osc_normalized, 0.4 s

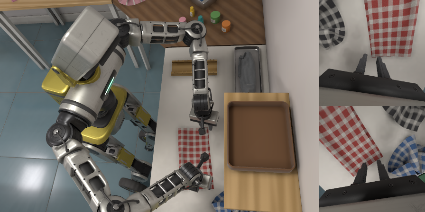R 471 -154 60, 12 12 -99, 99 1 13, 29. L 424 85 59, 7 -2 -100, -100 -1 -7, 28. Base. Camera 592 -376 1222, -30 38 -88, 92 34 -17

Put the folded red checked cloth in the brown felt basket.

[-0.187, 0.037, 0.006, 0.105, 0.091, -0.390, 0.47, -0.020, -0.137, -0.010, 0.033, 0.052, -0.402, 0.49, 0.000, 0.000, 0.000]
